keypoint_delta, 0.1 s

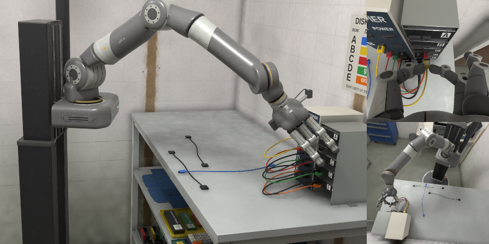R 417 423 1377, 63 76 16, 26 -1 -97, 7, tips 0 -18 159, 30 95 176, 0 13 160, -30 101 174. Base. Camera 613, 1 26 97, 100 -5 0

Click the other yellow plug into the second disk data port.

R515511505503497499500497513t500510494i500501500m500485491r500500500 B500500500
